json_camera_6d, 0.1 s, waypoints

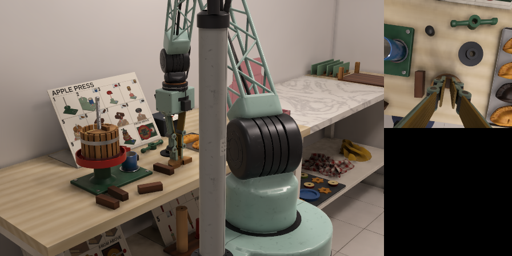R -57 90 1782, 1 95 31, 68 -23 70, 13. Base. Camera 683, -1 -95 -31
{"arm": {"position": [-0.057, 0.090, 1.782], "rotation": [-0.736, -0.203, 0.645, 0.676, -0.232, 0.699], "gripper": 0.013}, "base": [0.000, 0.000, 0.000]}

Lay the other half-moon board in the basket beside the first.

{"arm": {"position": [-0.057, 0.086, 1.781], "rotation": [-0.731, -0.206, 0.650, 0.682, -0.234, 0.693], "gripper": 0.000}, "base": [0.000, 0.000, 0.000]}
